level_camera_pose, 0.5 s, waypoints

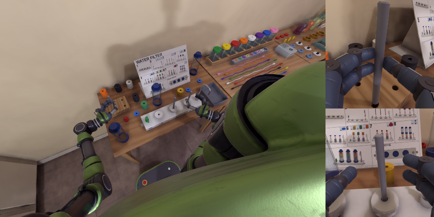R 198 678 472, -45 10 89, 89 -1 45, 61, tips 0 -40 146, 12 38 146, -12 38 146. L -339 698 448, 23 8 97, 97 0 -23, 7, tips 0 11 145, 12 -13 146, -12 -13 146. Base. Camera 830, 0 86 50, 100 0 0
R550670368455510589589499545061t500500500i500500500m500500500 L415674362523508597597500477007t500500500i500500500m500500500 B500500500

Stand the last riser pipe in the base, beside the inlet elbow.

R550670368455510589589500545061i500501500 L454654358525532591595509470000t500489495i500510496m500510496
